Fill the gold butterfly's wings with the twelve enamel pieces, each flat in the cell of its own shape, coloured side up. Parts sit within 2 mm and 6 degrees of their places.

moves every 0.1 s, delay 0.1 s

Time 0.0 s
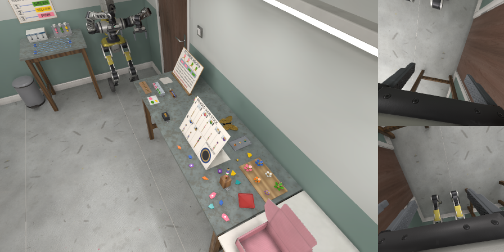C547 R316771814500600500410500457110e254733845 L373789844500600500590500543110e385746914

hold
L501501507500496500500
L502503519500490500500
L503504530500482500500
L504505537500475500500
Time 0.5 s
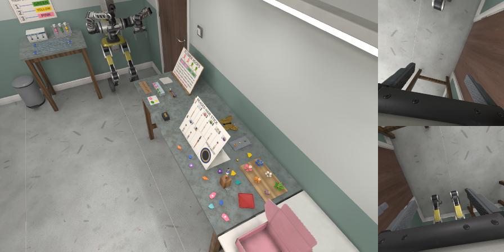C547 R316771814500600500410500457110e254733845 L373790849500600500585500553110e387747918

L504505535500478500500
L503505527500486500500
L501503517501493501500
hold
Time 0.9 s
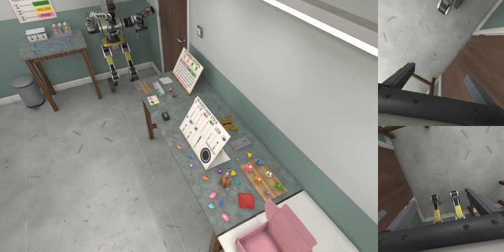C547 R316771814500600500410500457110e254733845 L374793863500600499567500574110e392749932

L500500501
Le498496500
hold
hold
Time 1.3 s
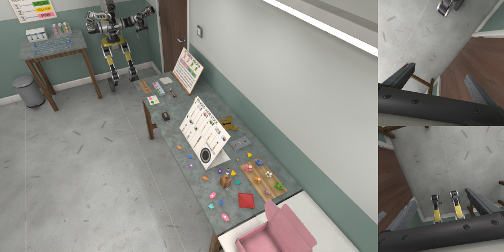C547 R316771814500600500410500457110e254732845 L374793864500600500566500575110e392749933

hold
R500499500 L500498500
R500495500e500495500 L500495500e500495500
R500490500e500490500 L500490500e500490500
R500485500e500485500 L500486500e500485500
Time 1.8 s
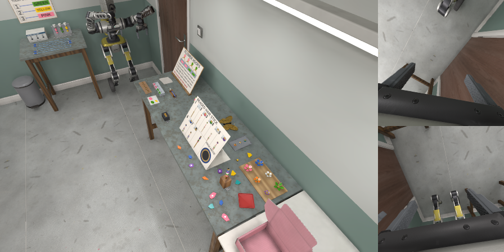C547 R316770814500600500410500457110e254732845 L374791864500600500566500575110e392748933

R500482500e500482500 L500482500e500482500
R500478500e501480500 L500477500e500479500
R500474500e502479501 L500474500e499478499
R500476500e501479501 L500477500e500478500
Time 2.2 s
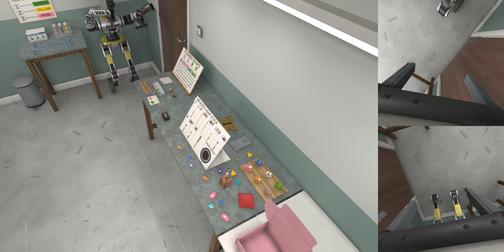C547 R316762814500600500410500457110e254724846 L374783864500600500566500575110e392740933

R500479500e500479500 L500479500e500479500
R500480500e500480500 L500479500e500479500
R500479500e500480500 L500479500e500480500
R500481500e500480500 L500481500e500480500
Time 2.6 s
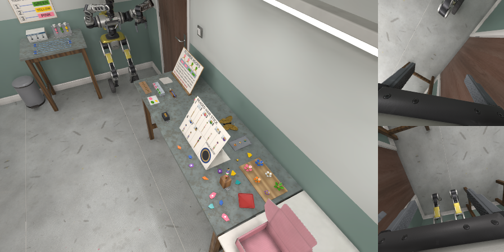C547 R316751814500600500410500457110e254715846 L374773864500600500566500575110e391730933

R500481500e500480500 L500481500e500480500
R500481500e500480500 L500481500e500481500
R500481500e500480500 L500481500e500481500
R500480500e500481500 L500481500e500481500
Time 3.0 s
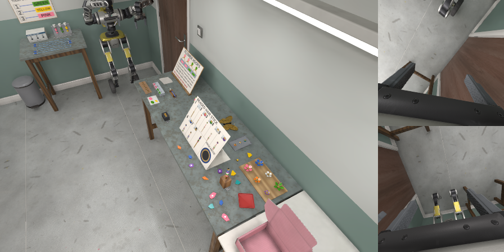C547 R316743814500600500410500457110e254706846 L374764864500600500566500575110e391722933

R500480500e500481500 L500481500e500481500
R500482500e500481499 L500482500e500481500
R500481500e500481500 L500481500e500481500
R500482500e500481500 L500481500e500481500
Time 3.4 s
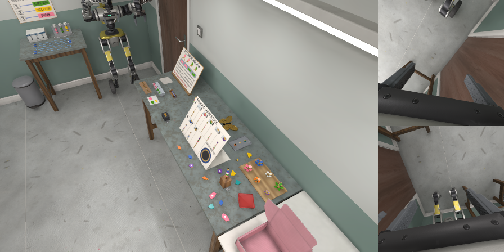C547 R316734814500600500410500457110e254697846 L374756864500600500566500575110e391713933

R500481500e500481500 L500481500e500481500
R500481500e500481500 L500481500e500481500
R500482500e500481500 L500482500e500481500
R500481500e500481500 L500481500e500481500
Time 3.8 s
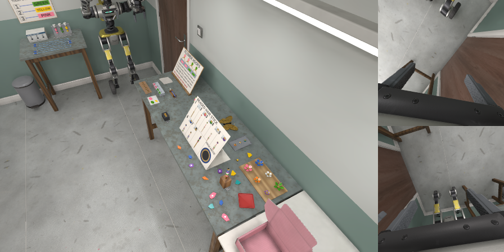C547 R316725814500600500410500457110e254689846 L374747864500600500566500575110e391704933

R500481500e500481499 L500481500e500481500
R500481500e500481500 L500481500e500481500
R500481500e500481500 L500482500e500481500
R500483500e499481499 L500483500e501482500
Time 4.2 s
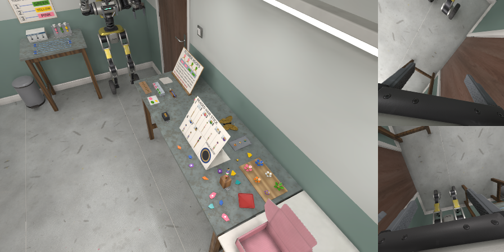C547 R316717814500600500410500457110e254680846 L374738864500600500566500575110e391696933

R500488500e497481498 L500487500e501483500
R500493500e498487499 L500493500e501489500
R500497500
hold
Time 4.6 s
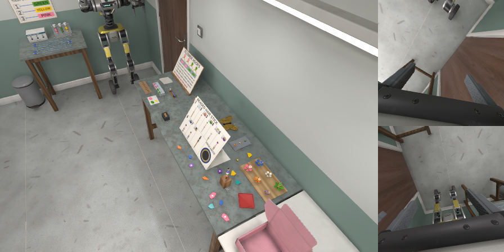C547 R316711814500600500410500457110e254673845 L374733864500600500566500575110e392689933

hold
hold
hold
hold
B504500498
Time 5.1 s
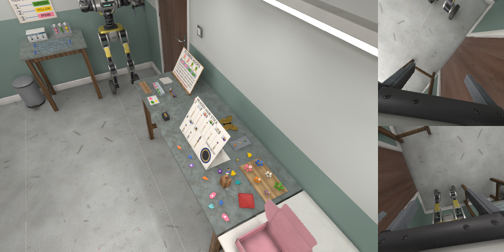C547 R316711814500600500410500457110e254673845 L374733864500600500566500575110e392689933

B510500495
B516500492
B522500489
B528500486
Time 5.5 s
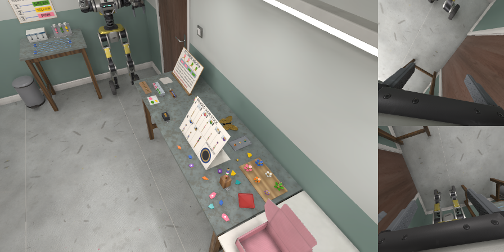C547 R316711808500600500409500459110e254673842 L375733858500600500568500574110e394689928

B534499483
B539499480
L500500498 B544499477
B549499475
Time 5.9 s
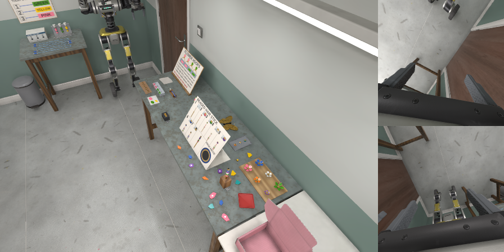C547 R316711792500600500407500464110e256673830 L377733837500600500572500570110e399689908

R500500499 B553499473
B557499471
B561498469
B564498468
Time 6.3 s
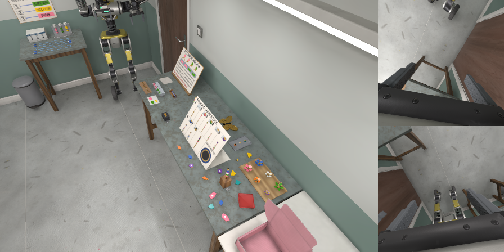C547 R313711762500600500404500473110e257673804 L379733801500600500578500562110e408689866

B567498467
B569498465
B570497464
B571497464
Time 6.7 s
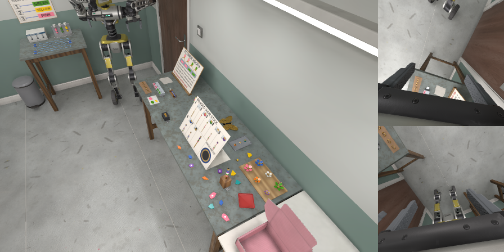C547 R307711730500600500401500484110e256673778 L377733762500600500585500553110e413689824

R499500500 B571498464
B571498464
L500500500 B570498464
B569498465
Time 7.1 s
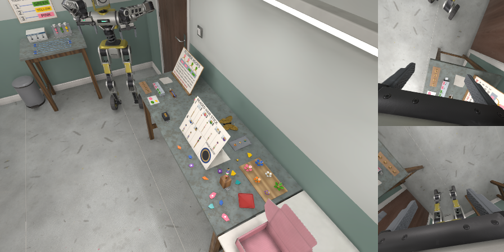C547 R298711702500600500400500493110e253673758 L371733727500600500589500545110e413689790

B568498466
B566497467
B563498468
B559498470
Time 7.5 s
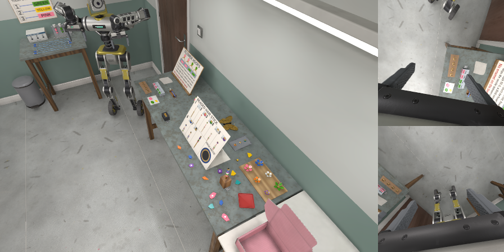C547 R286711672500600500400500504110e246673733 L360733690500600500594500535110e409689748

B555499472
B551499474
B547499476
B542499479
